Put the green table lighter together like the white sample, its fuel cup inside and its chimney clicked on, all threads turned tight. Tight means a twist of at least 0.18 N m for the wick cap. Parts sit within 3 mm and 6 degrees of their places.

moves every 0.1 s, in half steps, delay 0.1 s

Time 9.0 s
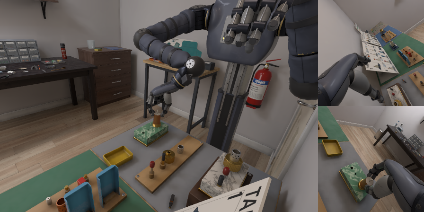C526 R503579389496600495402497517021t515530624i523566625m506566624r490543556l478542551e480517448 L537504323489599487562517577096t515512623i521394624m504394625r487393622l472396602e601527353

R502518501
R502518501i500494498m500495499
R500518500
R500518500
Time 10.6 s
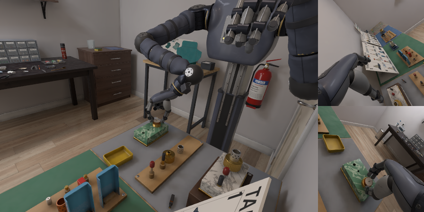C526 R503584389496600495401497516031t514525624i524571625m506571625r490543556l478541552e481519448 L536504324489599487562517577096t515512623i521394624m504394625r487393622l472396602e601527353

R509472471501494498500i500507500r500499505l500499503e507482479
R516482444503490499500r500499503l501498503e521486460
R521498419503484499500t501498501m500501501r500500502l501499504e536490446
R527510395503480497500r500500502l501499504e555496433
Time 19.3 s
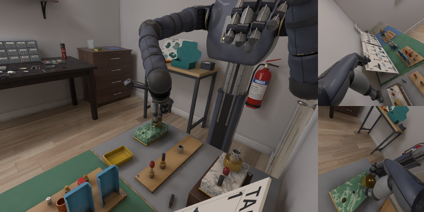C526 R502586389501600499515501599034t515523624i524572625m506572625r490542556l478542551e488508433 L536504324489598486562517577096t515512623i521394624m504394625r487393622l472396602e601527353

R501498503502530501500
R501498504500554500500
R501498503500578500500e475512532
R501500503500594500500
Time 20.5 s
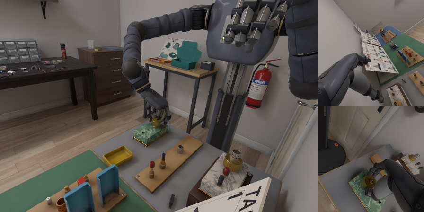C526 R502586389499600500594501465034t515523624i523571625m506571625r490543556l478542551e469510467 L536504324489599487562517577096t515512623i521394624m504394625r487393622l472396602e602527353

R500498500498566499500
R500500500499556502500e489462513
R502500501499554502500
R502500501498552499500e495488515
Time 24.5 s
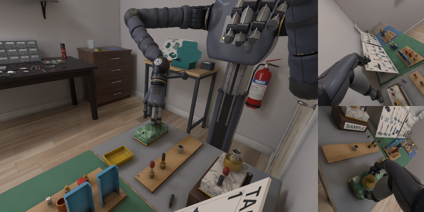C526 R503586390499600501497501400047t515515625i524578625m506578625r490542565l478539559e465494470 L536504324489598486562517577096t515512623i521394624m504394625r487393622l472396602e601527353

R499498497499436497500e531408422
R495496496500462500500e527438441
Rr500500501
R498500499500498500500
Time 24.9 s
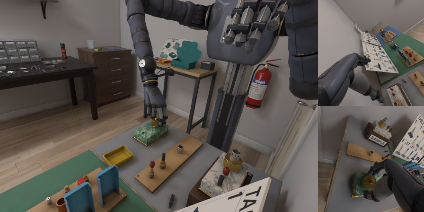C526 R502586389500600500543500410047t515515625i524578625m506578625r490541565l478539559e470477458 L537505323489599487562517577096t515512623i521394624m504394625r487393622l472396602e602527353

hold
hold
hold
hold
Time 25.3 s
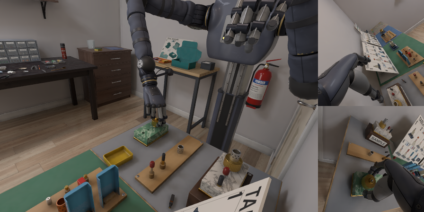C526 R502586389500600500543500410047t515515625i524578625m506578625r490541566l478539559e470477457 L536504324489598486562517577096t515512623i521394624m504394625r487393622l472396602e602527353

hold
hold
hold
hold
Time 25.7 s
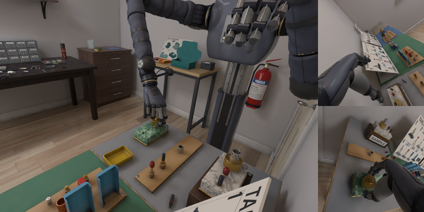C526 R502586389500600500543500410047t515515625i524578625m506578625r490541566l478539559e470477457 L536504324489598486562517577096t515512623i521394624m504394625r487393622l472396602e602527353

Re494510511
Re485526529
Re481540540
R499500502e482550543
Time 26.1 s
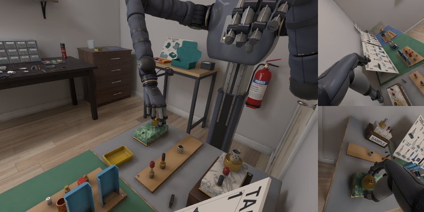C526 R502586389500600500543500410047t515515625i524578625m506578625r490541566l478539559e468482462 L537504323489599487562517577096t515512623i521394624m504394625r487393622l472396602e602527353

Re483556547
Re487556546 Le500500500
Re492560546
Re497556537
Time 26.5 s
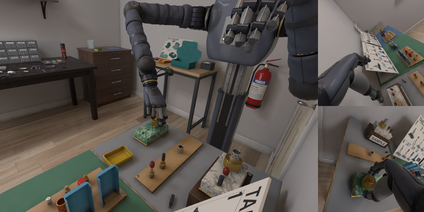C526 R502586389500600500543500410047t515515625i524578625m506578625r490541566l478539559e465491469 L536505324489599487562517577096t515512623i521394624m504394625r487393622l472396602e601527353

Re500554534
Re504560535
Re507558532
R500500500e510556528
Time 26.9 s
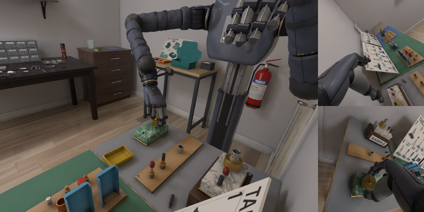C526 R502586389500600500543500410047t515515625i524578625m506578625r490541566l478539559e465504477 L536504324489598487562517577096t515512623i521394624m504394625r487393622l472396602e601527353

Re513556525
Re516556524
Re517550520
R500500500
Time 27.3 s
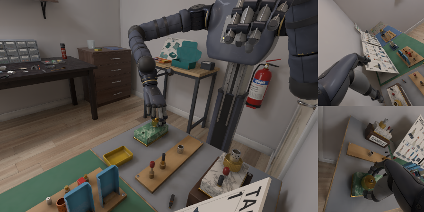C526 R502586389500600500543500410047t515515625i524578625m506578625r490541566l478539559e469518484 L537504324489599487562517577096t515512623i521394624m504394625r487393622l472396602e601527353

hold
hold
hold
Rt500507500i500494500m500493500
R501500498498502499500t500513500i500488500m500488500
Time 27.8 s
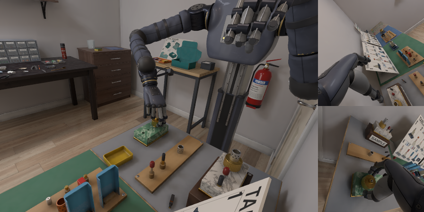C526 R502586389500600500543500410047t515515625i524578625m506578625r490541566l478539559e469519484 L536504324489599487562517577096t515512623i521394624m504394625r487393622l472396602e601527353

Rm500489500
R502500501500506500500t501505499i500499500m500499499r500500499
R501502503502530501500t501514496i499498498m500497497r500500497l501500498
R502502501501556498500t503522494i499494498m500493496e513534519
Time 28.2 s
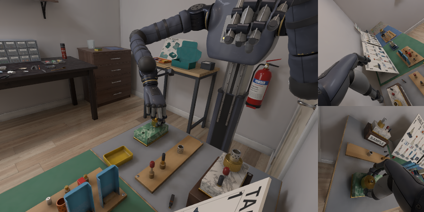C526 R502586389500600500538500408036t514520625i524571626m506572626r490541566l478539559e469519485 L536504324489599487562517577096t515512623i521394624m504394625r487393622l472396602e602527353

R502500501500576500500i499492498m500491497r500500497l501500497e529564522
R503500499500588500500t503521494i499490498m499489497r500500497
R501500498500592500500t503520495m499488497l501500498
R501500498499594502500r500500497l500500498
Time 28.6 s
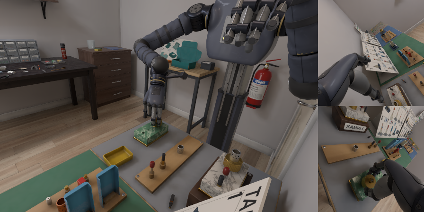C526 R502586389501600500480500402034t515523624i524572625m506572625r490540562l479539556e474530488 L536504324489599486562517577096t515512623i521394624m504394625r487393622l472396602e601527353

R501500498499594502500l500500498
R501500498500594500500
R501500498502594501500r500501497l500501498e549542430
R501500498502592501500
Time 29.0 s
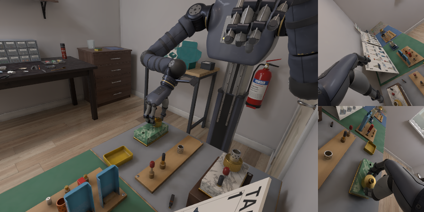C526 R502586389501600499416500446034t515522624i524571625m506571625r490540559l479540554e487545476 L536504324489598486562517577096t515512623i521394624m504394625r487393622l472396602e601527353

R501500498502584501500e553528433
R502500501502572501500t502522494m500490497r500501498l500501498
R502500501502544501500
hold
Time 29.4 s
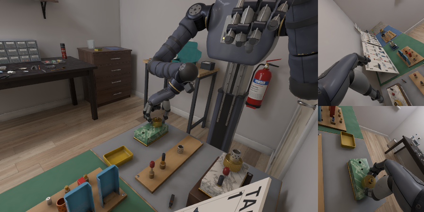C526 R502586389501600499400500494034t515522624i524571625m506571625r490542556l478541551e497550465 L537505323489599487562517577096t515512623i521394624m504394625r487393622l472396602e601527353

Rr499502499
hold
Rt501516497i499493499m500492498r500501500
R500498500500498500500t500505499i500498499m500497499r500499500
R500498500500492500500t500499500i500501500m500501500
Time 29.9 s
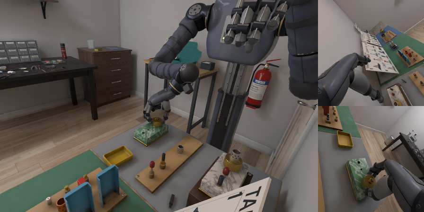C526 R502586389500600500400500494034t515522624i524571625m506572625r490543556l478541551e497550465 L536504323489599487562517577096t515512623i521394624m504394625r487393622l472396602e601527353

R500498500500472500500t500498500i500502500m500502500r500499500
R500498500500446500500t500497500i500503500m500503500
R500500500500420500500t500496500i500504500m500504500e442466557
R499500502500404500500t500495500m500504500r500500503l500499504
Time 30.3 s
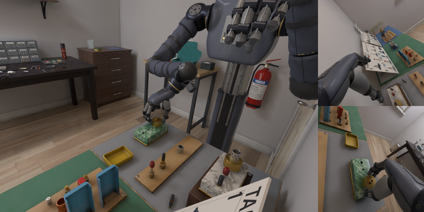C526 R502586389500600500404500473039t515520625i524574625m506574625r490542556l478541551e493549469 L537505323489599487562517577096t515512623i521394624m504394625r487393622l472396602e601527353

R499500502500396500500t500497500r500499503l500499503
R502500501498394499500r500498507l501498506e439438567
R502500501499394497500i500501501r500499505l500500503
R499498502501396498500m501500500l500500503
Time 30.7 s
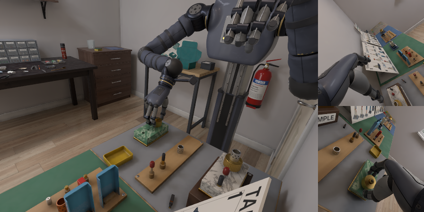C526 R502586389499600500450500414046t515516624i524577625m506578625r490541560l478540555e479537483 L536504324489598486562517577096t515512623i521394624m504394625r487393622l472396602e601527353

R500498500499406497500r500500502l500500502e457422511
R500498500497416497500r500500502e457408484
R498498499498424499500r500500502e463408470
R496498499500432500500r500500502l501500501
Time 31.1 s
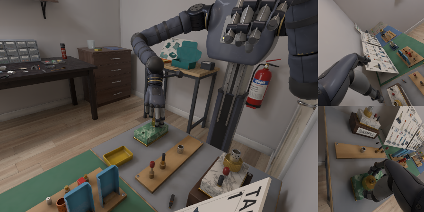C526 R503586389500600500520500402047t515516624i524578626m507578625r490540564l478540558e469520485 L536504324489598486562517577096t515512623i521394624m504394625r487393622l472396602e601527353

R496498499501436498500e493468468
R498500499501436498500
R498500499500428500500
R500500500498420499500
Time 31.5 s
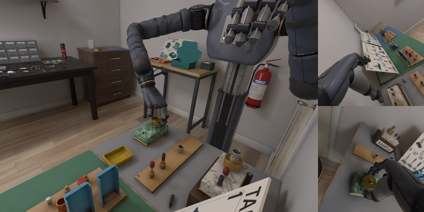C526 R502586389499600500565501424047t515516624i524578626m507578625r490540566l479540559e467512478 L536504324489598486562517577096t515512623i521394624m504394625r487393622l472396602e601527353

R503498499499412497500
R503500499500402500500e524508417
R501500498499396502500
R501498498501394503500
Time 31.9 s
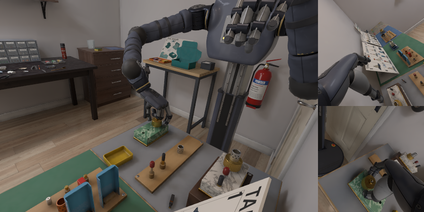C526 R502586389500600499600500490047t515516624i524578626m507578625r490540566l479540559e473515460 L536504324489598486562517577096t515512623i521394624m504394625r487393622l472396602e601527353

R500498500502394501500e545490405
R500500500501396503500
R498500499501396504500
R500502500501394503500e544482434
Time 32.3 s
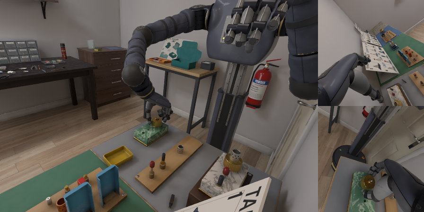C526 R503586389501600499583500556047t515516624i524578626m507578625r490540566l479540559e480514446 L536504323489599486562517577096t515512623i521394624m504394625r487393622l472396602e601527353

R498500499501402503500
R498500499499414504500
R497500501499440502500
R497500501501472503500
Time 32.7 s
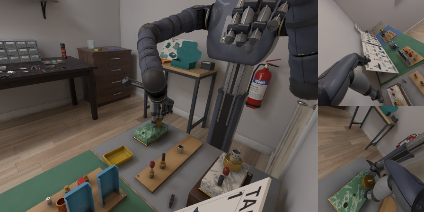C526 R503586389501600499518501598047t515516624i524578626m507578625r490540566l479540559e488511435 L537505323489599487562517577096t515512623i521394624m504394625r487393622l472396602e601527353

hold
hold
hold
R500500500500502500500t500509500i500490500m500491500
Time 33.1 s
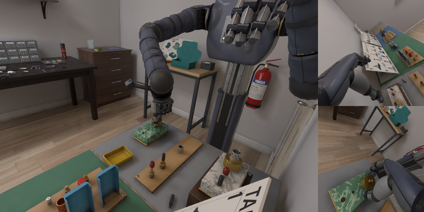C526 R502586389500600500512500599047t515516624i524578626m507578625r490540566l479540559e488510434 L536505323489599487562517577096t515512623i521394624m504394625r487393622l472396602e601527353

R500500500500504500500t500512500i500488500m500488500
Rt500502500i499497500m500499500
R500500500498506499500t501508498i499496498m499498498r500500499l500500499
R500500500498530499500t501517496i498492497m499494497r500500497l500500497
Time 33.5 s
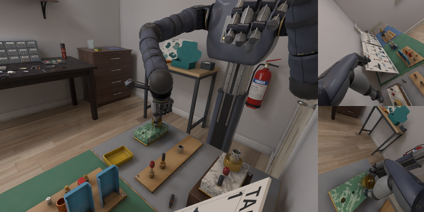C526 R502586389500600499515500599037t515520625i524572626m507573625r490540566l479540559e488511435 L536504324489598486562517577096t515512623i521394624m504394625r487393622l472396602e601527353

R500500500500556500500t502522494i499489497m499490497e489508515
R499500502500580500500r500500497
R501500503500596500500i498488497m500490497r500500497l501501498e467512544
R501500503501602498500t502521495l501501498
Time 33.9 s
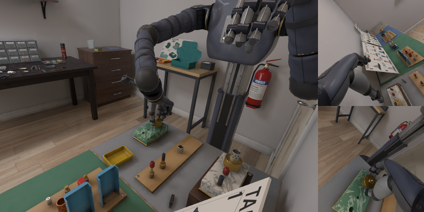C526 R502586389500600499558501581034t515522624i524571625m506571625r490540563l479540556e485513438 L536505323489599487562517577096t515512623i521394624m504394625r487393622l472396602e601527353

R501500503501602498500r500500497l500501498
R501500503498602499500m500491498r500500497l500500498e453506582
R502500501498602499500
R502500501498602499500r500501497l500501498
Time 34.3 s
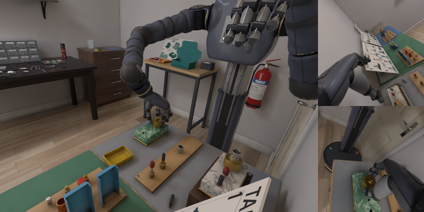C526 R502586389499600500599501517034t514522624i524571625m506571625r490540559l479541553e476515453 L536504324489599487562517577096t515512623i521394624m504394625r487393622l472396602e601527353

R502500501498602499500
R500500500499596497500e475492580
R500502500499590497500
R500502500500582500500i499489498m500491497r499501499l500500499
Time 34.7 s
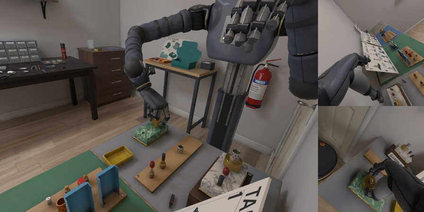C526 R502586389500600500583500445034t514522624i524571625m506571625r490541557l478542552e469515472 L536504324489599487562517577096t515512623i521394624m504394625r487393622l472396602e601527353

R502500501500570500500
R502500501500564500500
R502502501500562500500r500502499
R502502501501562498500
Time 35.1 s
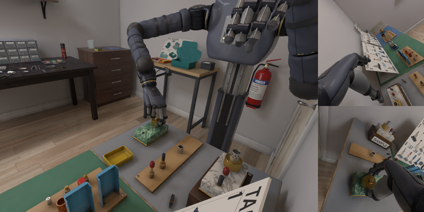C526 R502586389499600500544500410034t514522624i524571625m506571625r490542556l478542551e467511480 L536505324489599487562517577096t515512623i521394624m504394625r487393622l472396602e601527353

R502500501501564498500
R502502501500570500500
R502502501500582500500
R502500501500594500500t505521494
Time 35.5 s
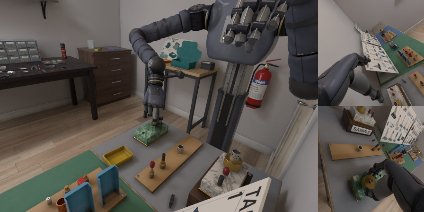C526 R502586389501600500494500400034t513522624i524571625m506571625r490543555l478542551e468518484 L536504324489599487562517577096t515512623i521394624m504394625r487393622l472396602e601527353

R500502500502602501500
R500502500502604501500
R501500498502604501500e549558430
R501500498502602501500
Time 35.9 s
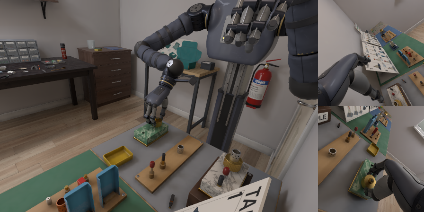C526 R502586389501600499421500439034t515522624i524571626m506571625r490543555l478542551e479535474 L536504324489598486562517577096t515512623i521394624m504394625r487393622l472396602e601527353

R502500501502590501500
R502500501504572501500e545530443
R502500501504542501500
hold
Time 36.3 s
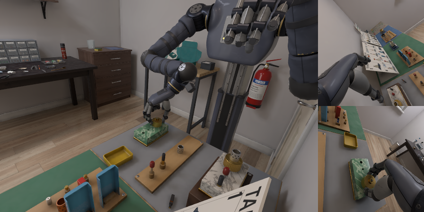C526 R502586389500600499401500485034t514522624i524571626m506571625r490543555l478542551e487541465 L536504324489598486562517577096t515512623i521394624m504394625r487393622l472396602e601527353

hold
Rt503515497i499492498m500494498
R500498500502494501500t500504500i500498500m500498500
R500498500500470500500t499499500i500501500m500501500
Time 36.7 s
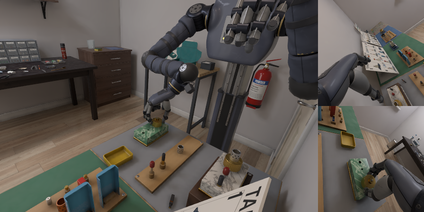C526 R502586389500600499401500487034t515522624i524571626m506571625r490543555l478542551e488542463 L536504324489598486562517577096t515512623i521394624m504394625r487393622l472396602e601527353

R500498500500444500500t499498500i500502500m500502500
R500500500500422500500t500497500i500503500m500503500e452460554
R500500500500406500500t500496500i500505500m500504500
R499500502500398500500t500496500i500505500m500504500r500499502l500499501
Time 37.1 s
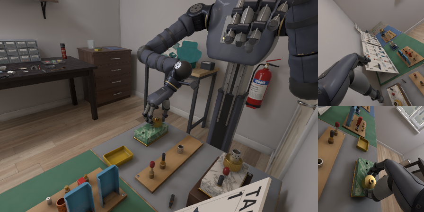C526 R502586389500600500418500443040t514519624i524574626m506574625r490543555l478542551e481537471 L536504324489598487562517577096t515512623i521394624m504394625r487393622l472396602e601527353

R501500503501396498500r500498506l501498505e453440563
R499500502501396498500t501499500r500498504l500498504
R499500502500400500500i499500500r500498507l501498504
R500498500498414499500l501498503e471430506
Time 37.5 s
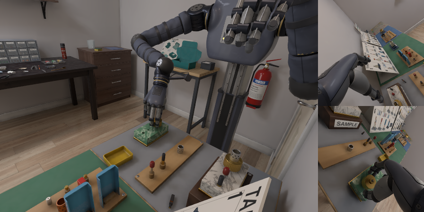C526 R502586389499600501483501402047t515516624i524578626m506577625r490541560l478540555e471524483 L536504324489598486562517577096t515512623i521394624m504394625r487393622l472396602e601527353

R498498499499428497500r500499505l501499503
R496500501501436498500r500500502
R498500499501438498500
R498498499500440500500r500500501l500501501
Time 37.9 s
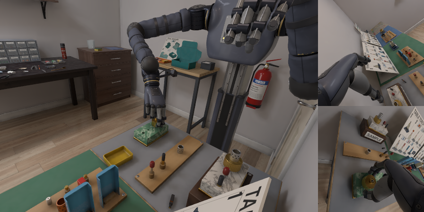C526 R502586389500600500542500409047t515516624i523578626m506577625r490540565l479538558e466509480 L536504324489598486562517577096t515512623i521394624m504394625r487393622l472396602e601527353

R498500499500442500500
R500500500500438500500e507510473
R502500501501426498500l500500501
R500500500501416498500e517518447
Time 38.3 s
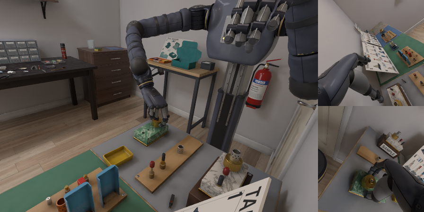C526 R502586389499600500575501434047t515516624i523578626m506577625r490540566l479539559e467509476 L536504324489598486562517577096t515512623i521394624m504394625r487393622l472396602e601527353

R501500498500406500500
R501498498500400500500
R502500501500398500500e535502408
R502500501499396502500
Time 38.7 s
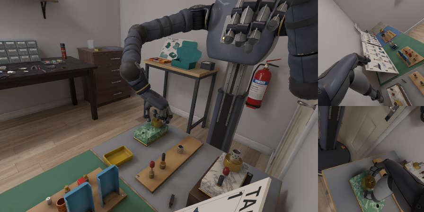C526 R502586389501600499600499510047t515516624i523578626m506577625r490540566l478539560e474513457 L536505323489598486562517577096t515512623i521394624m504394625r487393622l472396602e601527353

R500500500499396502500
R500500500501396503500e547486416
R498500499501396503500
R498500499501398504500
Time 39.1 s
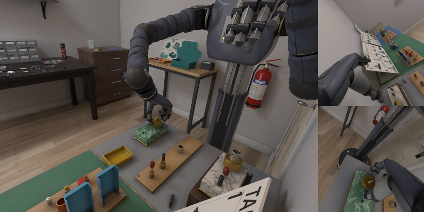C526 R502586389501600499563500577047t515516624i523578626m506577625r490540566l478539560e483511440 L536505323489598486562517577096t515512623i521394624m504394625r487393622l472396602e601527353

R499500502501408504500
R497500501501422503500e522484471
R498500499499454502500
R498500499499484502500
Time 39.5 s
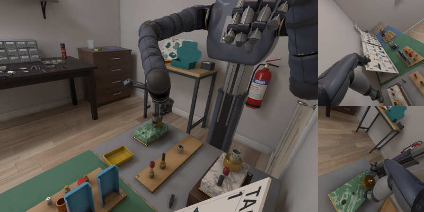C526 R502586389501600500513500599047t515516624i523578626m506577625r490540566l478539560e488508434 L537504324489598487562517577096t515512623i521394624m504394625r487393622l472396602e601527353

hold
hold
R500500500500502500500t500503500i500496500m500497500
Rt500512500i500488500m500488500
R500500500500502500500t500512500i500488500
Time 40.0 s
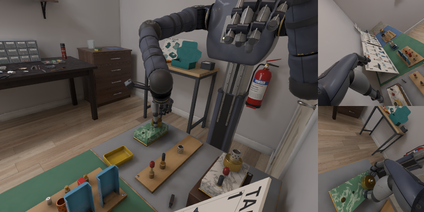C526 R502586389500600500512500599046t515516624i523577626m506577625r490540566l478539560e488508434 L536504324489599487562517577096t515512623i521394624m504394625r487393622l472396602e601527353

R499500502500506500500t500504499i500498499m500499499r500500499
R500500500500530500500t501510498i499496498m500498498r500501498l501501498
R500502500500558500500t502519495i499493497m500494497r500500497
R499502502500580500500t502521495i499490498m500491497r500500497l501500497e477514533
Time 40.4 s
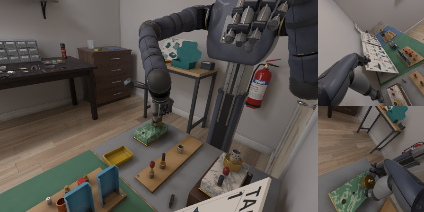C526 R502586389500600500522500597036t515521624i524572625m506572625r490540565l479539559e488509434 L537504324489598487562517577096t515512623i521394624m504394625r487393622l472396602e601527353

R499500502500596500500t503522495i499488498m500490497r500500497l500500497
R499502502500602500500t503521495r500500497e459508556
R499502502500602500500r500500497l500500498
R499502502498602499500r500500497l501501498
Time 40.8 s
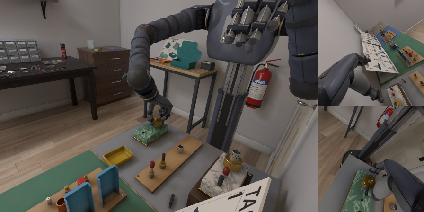C526 R502586389500600500579500561034t514522624i524571626m506571625r490540562l479540556e481512443 L537505323489599487562517577096t515512623i521394624m504394625r487393622l472396602e601527353

R499502502498604499500e454506592
R499502502499604497500i498489497r500501497l500501498
R499502502499602497500e465494590
R501502503500598500500
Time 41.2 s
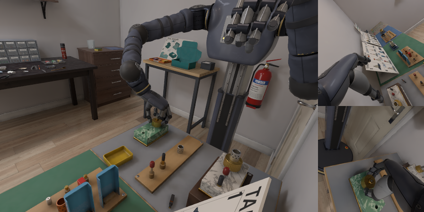C526 R502586389500600500599500487034t514522624i524571626m506571625r490540559l479541553e472513462 L536504324489599487562517577096t515512623i521394624m504394625r487393622l472396602e601527353

R499502502500594500500t504521494r499501499l500501498e476470562
R501502503498578499500
R501502503498560499500
R501502503500552500500r500501499e492472512
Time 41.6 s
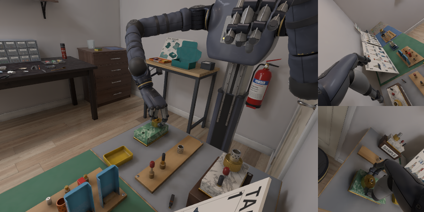C526 R502586389500600500565500424034t515522624i524571625m506571625r490542557l478542551e466506476 L537504324489599487562517577096t515512623i521394624m504394625r487393622l472396602e601527353

R501502503500550500500e493468502
R503502503500548500500
R504500501500550500500
R504502501500554500500
